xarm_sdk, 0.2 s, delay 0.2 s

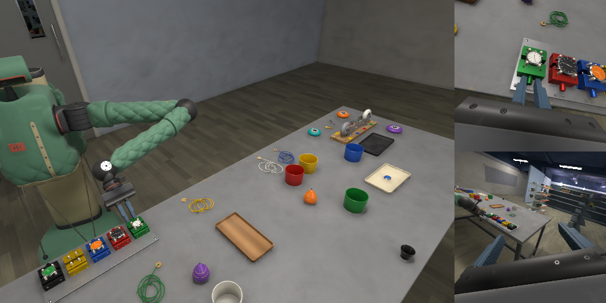R 623 -312 296, 68 73 -7, 68 -59 44, 110. L 743 371 24, 72 22 -66, 29 -96 0, 16. Base. Camera 1559 426 768, -78 32 -54, 40 91 -4
right.set_servo_cartesian([623.3, -311.6, 295.6, 99.5, -63.7, 128.4])
right.set_gripper_position(850)
left.set_servo_cartesian([742.6, 371.2, 24.1, -179.6, -49.0, 16.4])
left.set_gripper_position(122)
base.move(0.0, 0.0, 0.0)

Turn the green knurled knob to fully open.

right.set_servo_cartesian([623.4, -312.4, 295.4, 99.3, -63.7, 128.5])
left.set_servo_cartesian([740.2, 378.5, 30.2, -179.9, -49.0, 16.5])
left.set_gripper_position(120)
base.move(0.1, -0.1, -0.1)
